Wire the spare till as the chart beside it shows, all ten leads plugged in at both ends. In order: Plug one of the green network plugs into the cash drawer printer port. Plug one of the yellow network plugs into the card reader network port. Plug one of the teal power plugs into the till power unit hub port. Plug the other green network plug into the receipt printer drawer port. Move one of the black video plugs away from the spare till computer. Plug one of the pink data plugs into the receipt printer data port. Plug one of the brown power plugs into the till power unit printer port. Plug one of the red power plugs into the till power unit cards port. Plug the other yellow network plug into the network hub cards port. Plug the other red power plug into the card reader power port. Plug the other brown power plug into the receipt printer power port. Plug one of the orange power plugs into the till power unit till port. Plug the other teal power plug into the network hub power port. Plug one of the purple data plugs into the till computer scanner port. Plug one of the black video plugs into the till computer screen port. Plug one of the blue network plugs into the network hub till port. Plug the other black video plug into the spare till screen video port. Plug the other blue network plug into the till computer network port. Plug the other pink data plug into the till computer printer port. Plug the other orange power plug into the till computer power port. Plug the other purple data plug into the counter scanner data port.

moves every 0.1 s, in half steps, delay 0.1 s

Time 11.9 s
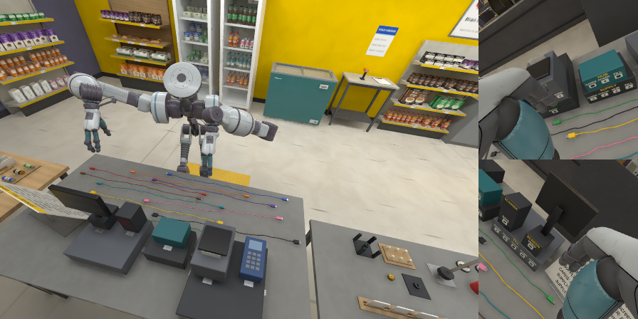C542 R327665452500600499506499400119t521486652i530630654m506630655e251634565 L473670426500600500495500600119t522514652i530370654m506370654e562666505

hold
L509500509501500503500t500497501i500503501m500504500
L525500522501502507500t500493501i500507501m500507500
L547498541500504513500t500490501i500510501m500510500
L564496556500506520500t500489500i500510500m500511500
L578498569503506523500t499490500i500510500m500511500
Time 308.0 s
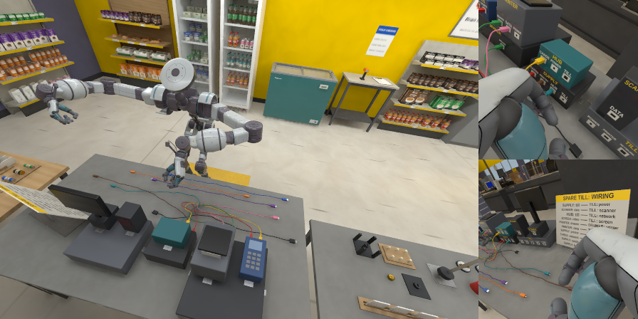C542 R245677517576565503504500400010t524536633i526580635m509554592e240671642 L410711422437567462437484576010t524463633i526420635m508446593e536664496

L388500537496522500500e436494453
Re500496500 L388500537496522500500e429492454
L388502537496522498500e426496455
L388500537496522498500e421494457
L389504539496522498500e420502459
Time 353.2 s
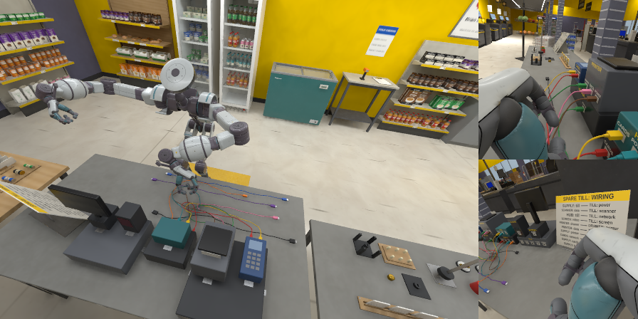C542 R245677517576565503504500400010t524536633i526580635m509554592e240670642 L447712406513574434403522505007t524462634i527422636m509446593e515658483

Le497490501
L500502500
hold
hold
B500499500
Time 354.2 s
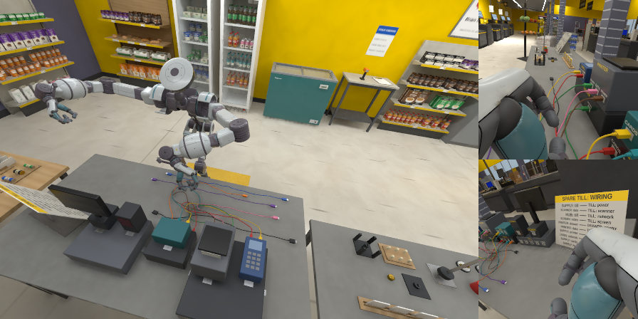C542 R242677518576565503505500400010t524536633i526580635m509554592e236670644 L445712411514575435403523505007t524462634i527422636m509446593e512655486

B496475501
B496471501
B495468502
B495465502
B495463502
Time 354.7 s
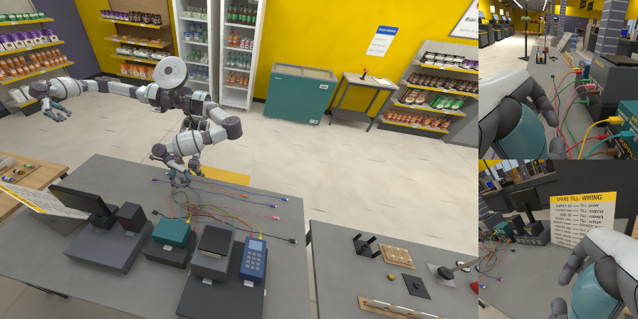C542 R229677522576565504505500400010t524536633i526580635m509554592e222670648 L433712416514574435403523504007t524462634i527422636m509446593e498655492

B495461501
B494460502
B494460502
B494459502
B494459502
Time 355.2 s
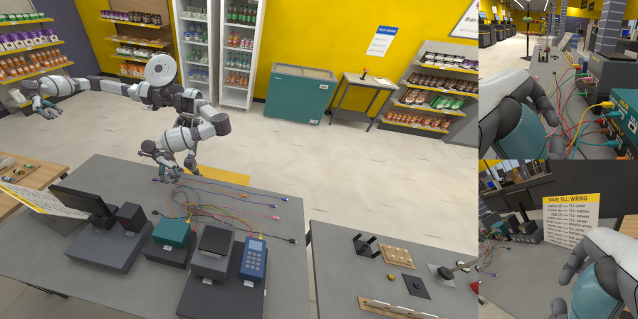C542 R213677527576565504506500400010t524536633i526580635m509554592e206670653 L417712423515574435403523504007t524462634i527422636m509446593e484655498

B494460502
B495462502
B495464501
B495466502
B495468501
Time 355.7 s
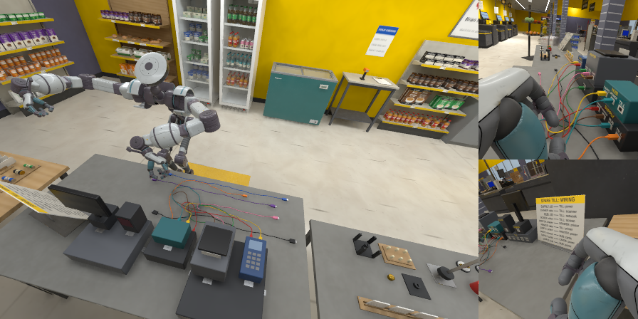C542 R194677533576565505506500400010t524536633i526580635m509554592e187670659 L399711430515574435403523503007t524462634i527422636m509446593e466655505

B496471501
B497475501
B497479501
B498484501
B498488501
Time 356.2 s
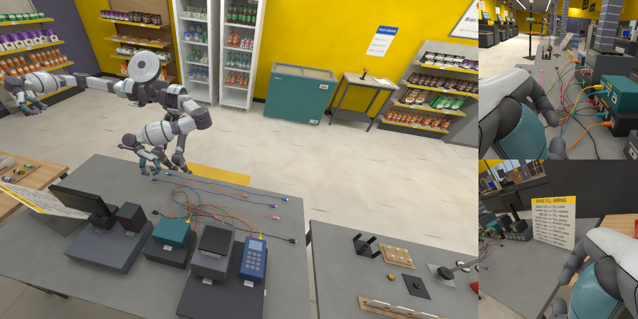C542 R181677537576565505507500400010t524536633i526580635m509554592e174670663 L387711435516574435403523503007t524462634i527422636m509446593e453655511

B499492501
hold
hold
hold
hold
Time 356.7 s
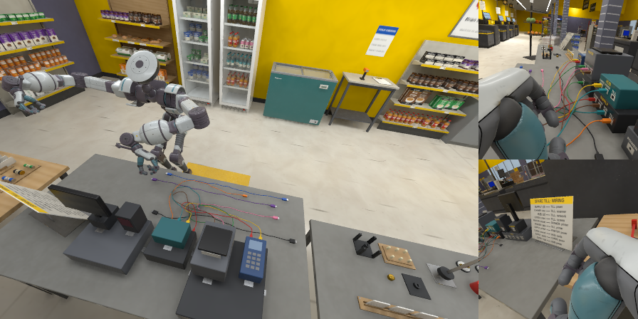C542 R178677538576565505507500400010t524536633i526580635m509554592e171670664 L384711436516574435403523503007t524462634i527422636m509446593e450655512

hold
hold
L502500505500508500500t500501500i499498500
L505500509501516503500t500505500i499495500
L510500516502524505500
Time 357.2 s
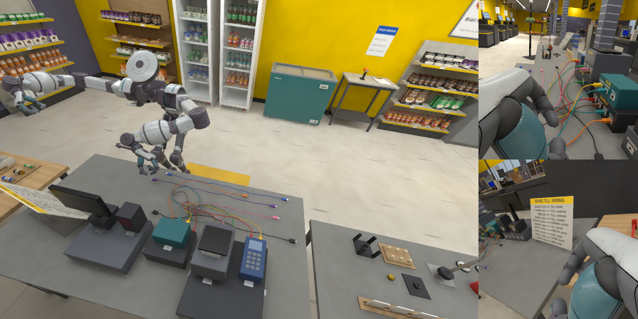C542 R178677538576565505507500400010t524536633i526580635m509554592e171670664 L384712436513574435403523506008t524462634i526421636m509446593e453655514

L513498519502530505500
L513498524504536506500e573496556
Re500502500 L511498523503540508500e579502563
L511500523503540508500e583512569
L514498522503540508500e584512576
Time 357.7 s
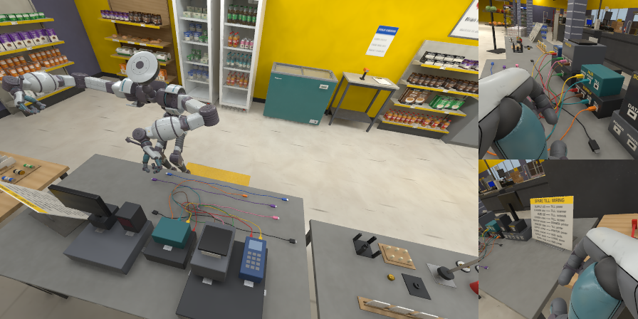C542 R179677538576565505507500400010t524536633i526580635m509554592e171671663 L386712441494576436407518530014t524466634i526417636m509446593e467655524

Re500498500 L515504525503540508500e579522578
L514498522502540510500e580524585
L514498522503540508500e576524588
Re500500500 L514502522503542508500e569530589
L512500521503542508500
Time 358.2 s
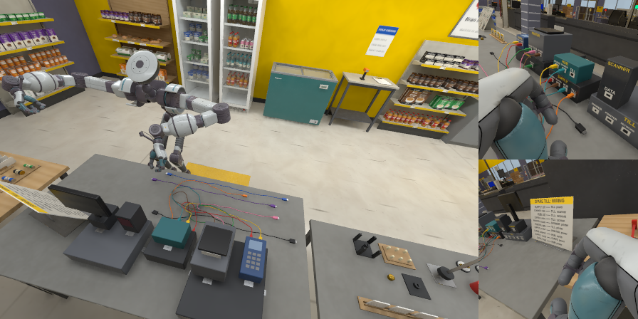C542 R179677538576565505507500400010t524536633i526580635m509554592e171671664 L388712447469577444421512560014t524466634i526417636m509445593e485659542

L513498519502540510500
L512502521502540510500
L512502521503542508500
L513502519503542508500
L512502517503540508500
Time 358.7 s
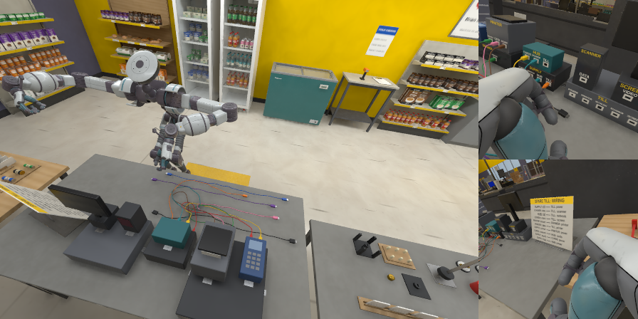C542 R179677538576565505507500400010t524536633i526580635m509554592e171670664 L390712453447576461447506584014t524466634i526417636m509446593e499667562

L512504517502540510500
L511508518503540508500
L511514518503540508500
L507520519503540508500
L504538515503538508500
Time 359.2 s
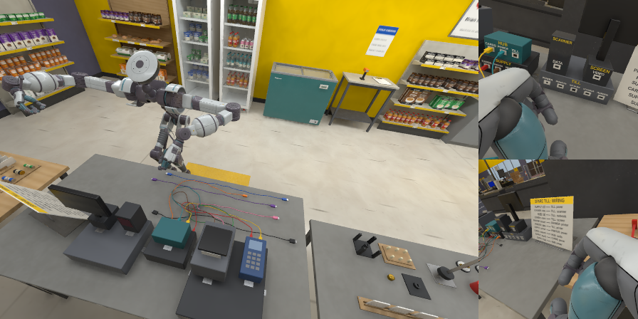C542 R179677538576565505507500400010t524536633i526580635m509554592e171670664 L392714459434573484479502598014t524466634i526417636m509446593e504672575

L499554513503534508500
L494572508502522505500
L489580504
L488582501501502503500
L487578500
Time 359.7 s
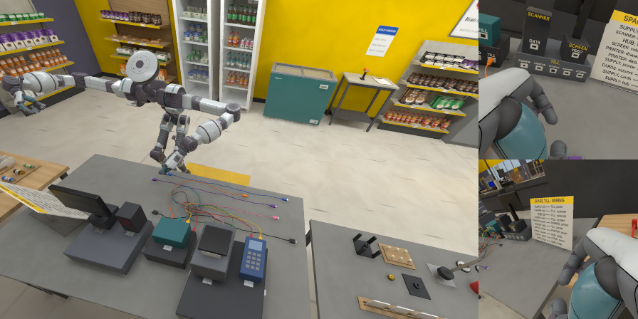C542 R179677538576565505507500400010t524536633i526580635m509554592e171670664 L391728462429570501501500600014t524466634i526417636m509446593e504674575

L491566500
L493550501
L497528501
hold
L500500500
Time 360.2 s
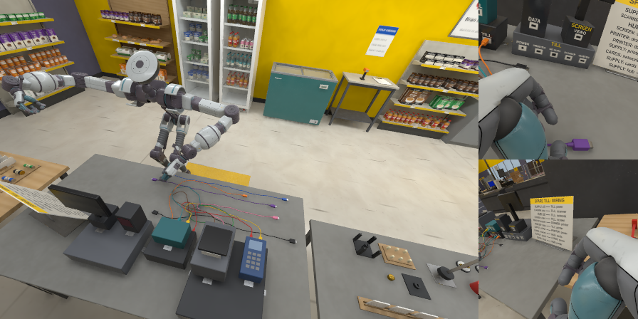C542 R179677538576565505507500400010t524536633i526580635m509554592e171670664 L388742462428569501502500600014t524466634i526417636m509446593e502676570

hold
hold
L482508501500502500500
L463516499
L446524497500502500500e481494454
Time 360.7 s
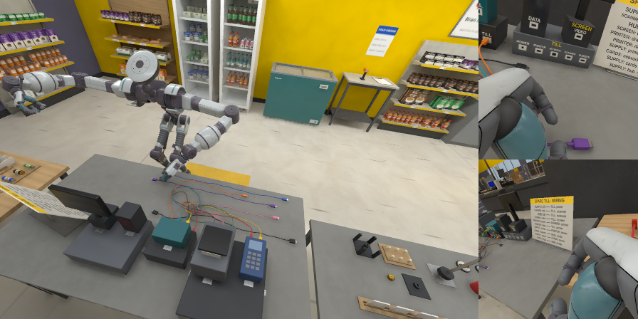C542 R179677538576565505507500400010t524536633i526580635m509554592e171670664 L386743462428569502502500600014t524466634i526417636m509446593e501676567

L444526498500502500500e477494450
L450530499e479500455
L464532501500502500500e481512465
L478530501
L489522499
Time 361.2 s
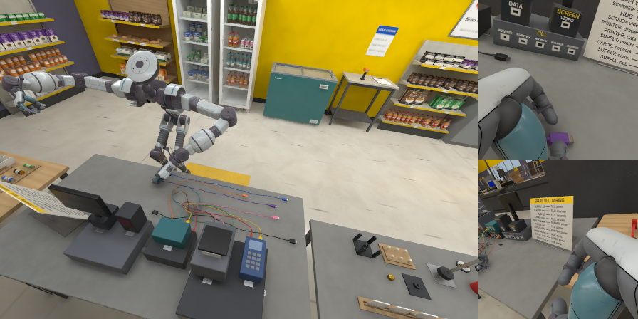C542 R178677538576565505507500400010t524536633i526580635m509554592e171670664 L375750462428569503504500600014t524466634i526417636m509446593e497676558

L496514500
hold
hold
hold
Lt500497500i500503500
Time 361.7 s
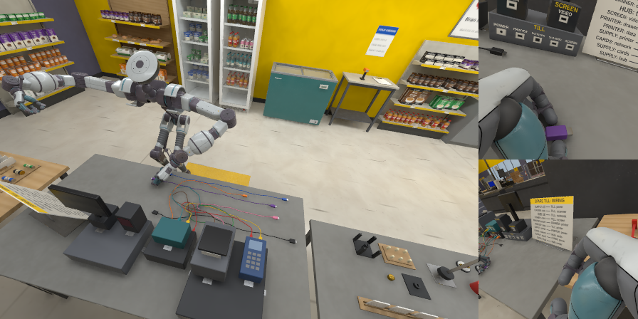C542 R179677538576565505507500400010t524536633i526580635m509554592e171670664 L373753462428569503504500600014t524466634i526417636m509445593e496678557

Lt500495500i501505500
L500500500i501505500
Li501506500
Li501505500
Lt500499500i501505500
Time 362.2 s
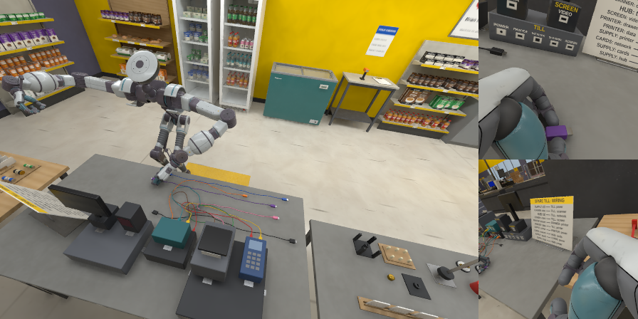C542 R179677538576565505507500400010t524536633i526580635m509554592e171670664 L373753462428569503504500600007t524462634i527423636m509445593e496678557

Lt500498500i500503500
Lt500500499i500501499
Lt501490495i502511494m500500498
Lt502481490i503519489m500501496
L498496499t503476487i504523486
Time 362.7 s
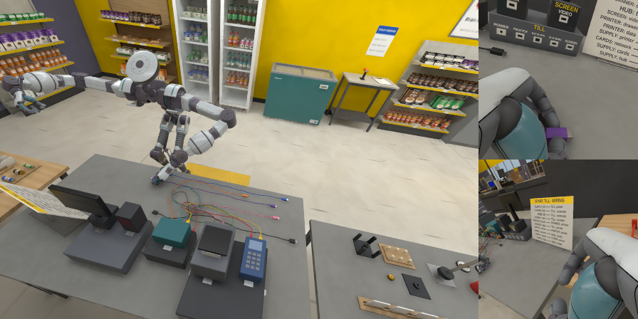C542 R179677538576565505507500400010t524536633i526580635m509554592e171670664 L373753462428569503504500600003t524461633i527427635m509446592e496678557

L494478499500498500500m500500496
L480462500500496500500t503475487m500500496
L448464498501490498500m500500496
L416476496501484498500i503523485m500500496
L392488496500476500500e451530425
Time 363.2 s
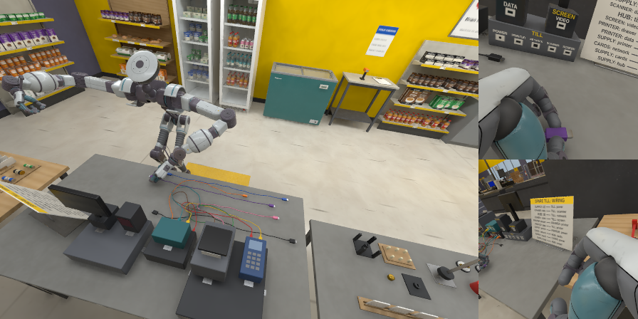C542 R179677538576565505507500400010t524536633i526580635m509554592e171670664 L367747462428570500499499600002t523460633i528428636m509446585e493679552

L385492491498470499500m500500496
L398494482498466499500
L419496471501462498500m500499497
L445496462501458498500e427522420
L464496459499456497500
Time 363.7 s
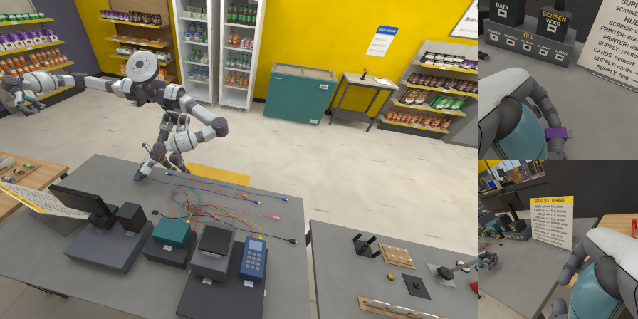C542 R178677538576565505507500400010t524536633i526580635m509554592e171670663 L344745458431570483476499597002t523460633i528428636m509446580e480686535

L480498453500456496500m500499499
L489500451502458496500
L497502450503458495500e434508448
L502502448503458495500e435502450
L505500447503458495500e434500452
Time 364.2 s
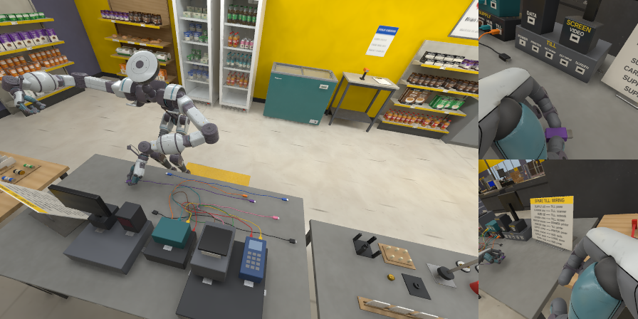C542 R179677538576565505507500400010t524536633i526580635m509554592e171671663 L340745445442572461442498582003t523460633i528428636m509444579e464690520

L507504446503456495500
L507502446503456495500
L508502444504458495500
L510502441504458495500e427502462
L513502438505458494500e425500463
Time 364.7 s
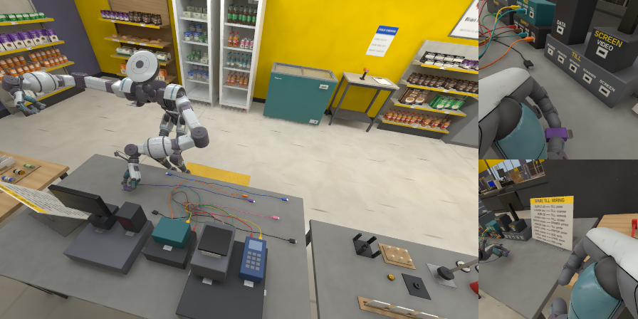C542 R179677538576565505507500400010t524536633i526580635m509554592e171671664 L342745431461574445417498556003t523460633i528428636m509444579e448692510

L519500434503458493500e425500466
L527504431505460494500e432504471
L532502431505466494500e442500478
L534502436505472494500e453498483
L535502443504476495500e464498488
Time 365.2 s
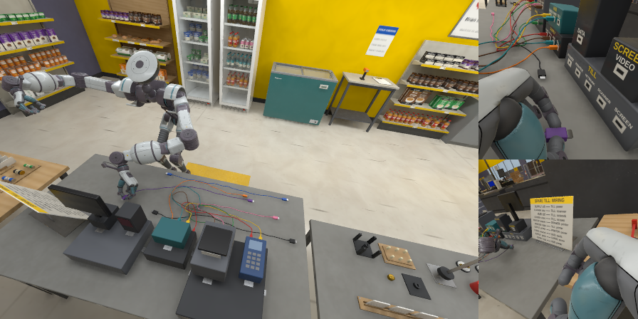C542 R178677538576565505507500400010t524536633i526580635m509554592e171670664 L348745414484578439403500525003t523460633i528428636m509444579e431692503

L534504450504480495500e469500490
L530502450503484497500e471498491
L523504451503488497500e471498491
L513504458501492498500e471498491
L504502467
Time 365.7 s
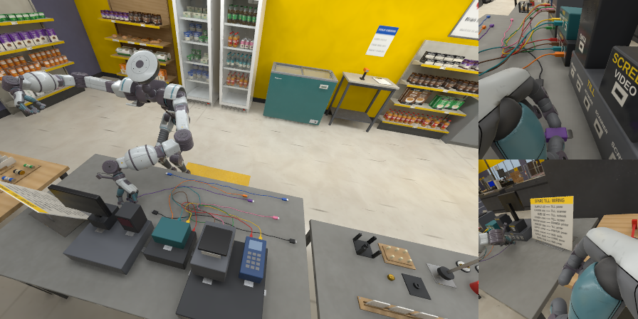C542 R179677538576565505507500400010t524536633i526580635m509554592e171670664 L357746400497581441400502508003t523460633i528428636m509444579e422692500

L498500481
L501500494500500500500
L500500500
hold
hold
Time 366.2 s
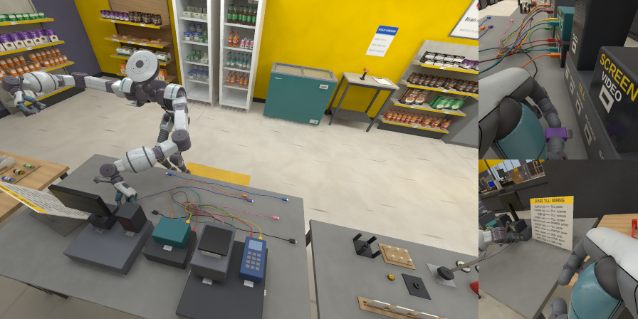C542 R179677538576565505507500400010t524536633i526580635m509554592e171670664 L357746397497581441400502508003t523460633i528428636m509444579e420692499

L495502491497498503500
L492504483496498505500
L491504481496498505500
L493502481
L497500483
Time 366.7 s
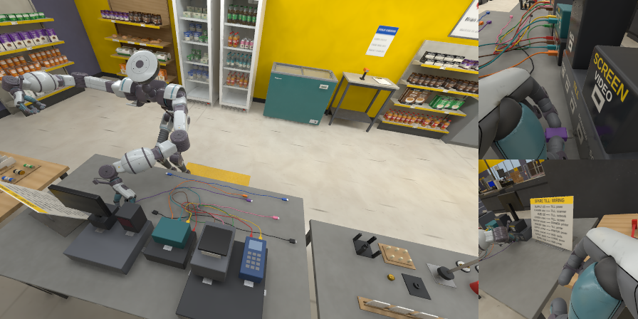C542 R179677538576565505507500400010t524536633i526580635m509554592e171670664 L355747394496579439400500506003t523460633i528428636m509444579e418693499

L498500486
L497500488
L498500490
L499500493
hold
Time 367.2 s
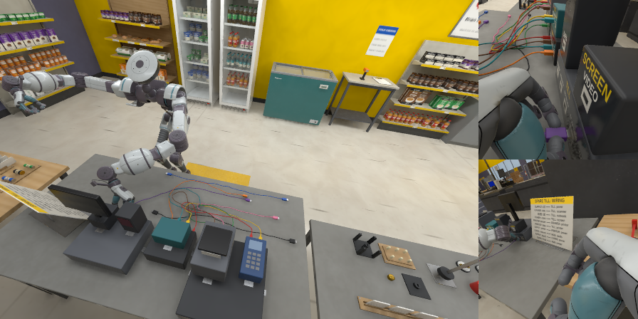C542 R179677538576565505507500400010t524536633i526580635m509554592e171670664 L355747391496579439400500506003t523459633i528428636m509444579e415693498

hold
hold
L496502494
L496502489
L497502488
L495502487
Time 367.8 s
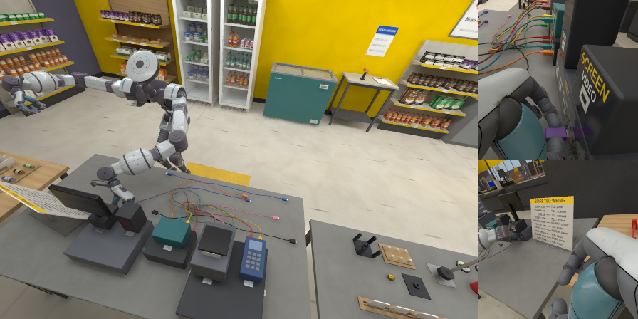C542 R179677538576565505507500400010t524536633i526580635m509554592e171670664 L355747390496579439400500506003t523459633i528428636m509444579e415694498

L495502487
L494502484
L494502484
L494504484
hold
